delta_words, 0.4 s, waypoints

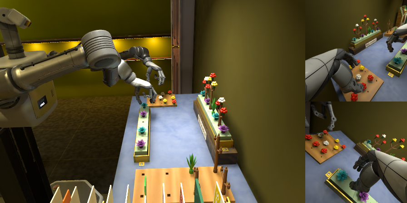R -61 489 1067, 5 100 0, 99 -5 15, 42, tips 14 22 134, 25 80 135, 7 80 135, -10 44 71. L -12 475 1296, -9 90 -42, -91 9 40, 62, tips 12 -12 134, 25 -89 136, 7 -90 135, -11 -44 71. Base. Camera 586, -2 42 91, 100 5 0

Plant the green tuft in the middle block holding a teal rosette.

R right 49 up 19 near 137 ccw 1 tipleft 1 open 1t500499500i500500500m500501500r500500499 L near 1 tipaway 0 open 1t500500500r500500500 B500500500
